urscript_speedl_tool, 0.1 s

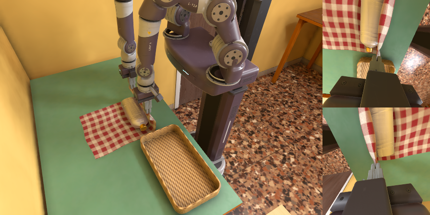R -146 679 844, 0 100 0, -90 0 -44, 2. L -60 669 666, 0 100 1, 90 0 44, 2. Base. Camera 799, 0 70 71, 100 0 0

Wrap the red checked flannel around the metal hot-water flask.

speedl(in_tool([-0.001, 0.119, 0.100, 0.00, 0.00, 0.00]), a=5) # right
rq_move(250) # right
speedl(in_tool([0.000, -0.136, 0.100, 0.00, 0.00, 0.00]), a=5) # left
rq_move(251) # left
set_base([0.000, 0.000, 0.00])
